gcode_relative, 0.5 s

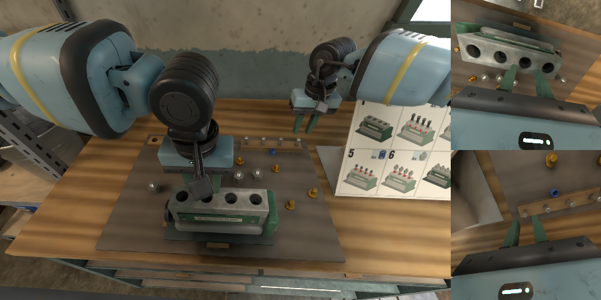R 625 -203 99, 0 0 -100, -1 100 0, 26. L 386 57 148, 0 -1 -100, -1 100 -1, 38. Base. Head 3 48. Camera 195 4 472, 67 4 -74, 6 -100 0

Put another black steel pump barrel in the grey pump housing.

T2 G91 G1 X103.3 Y41.9 Z-4.3 A0.0 B0.0 C0.0 S37.9
